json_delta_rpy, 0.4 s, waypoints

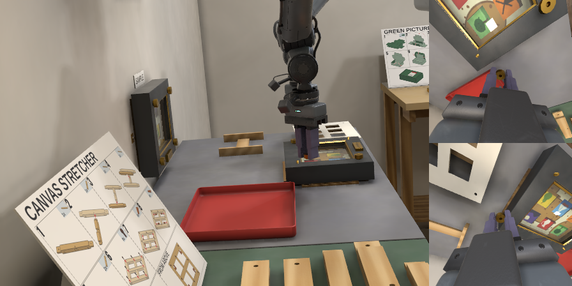R 373 -302 972, 0 0 -100, -62 78 0, 20. L 378 33 973, 0 0 -100, -71 70 0, 21. Base. Camera 433 1526 1349, 11 -97 -22, -99 -9 -10

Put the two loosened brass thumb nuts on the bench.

{"right": {"position": {"x": 45.8, "y": -20.1, "z": -13.0}, "rotation": {"roll": 0.0, "pitch": -0.6, "yaw": -35.0}, "grip": 0.00}, "left": {"position": {"x": -10.0, "y": 21.4, "z": -13.2}, "rotation": {"roll": 0.1, "pitch": 0.0, "yaw": -41.3}, "grip": 0.00}, "base": {"forward": -0.1, "left": -0.1, "turn_left": 0.0}}
